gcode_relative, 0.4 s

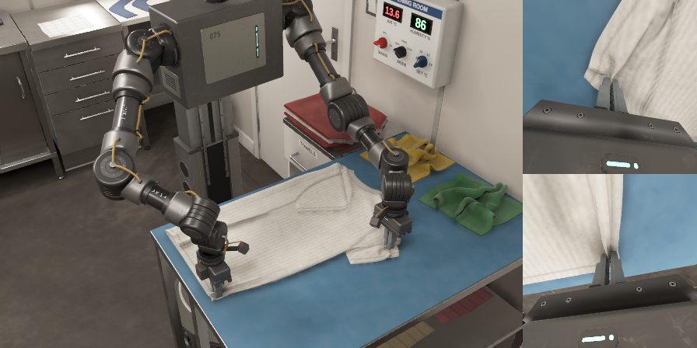R 502 -335 834, 1 0 -100, 100 -8 1, 5. L 648 165 834, 0 -1 -100, -100 8 0, 3. Base. Camera 1455 -795 1959, -68 45 -58, 57 82 -4

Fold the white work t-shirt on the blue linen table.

T1 G91 G1 X0.0 Y0.0 Z0.0 A0.0 B0.0 C0.0 S6.9
T2 G91 G1 X0.1 Y0.4 Z0.0 A0.0 B0.0 C0.0 S1.4
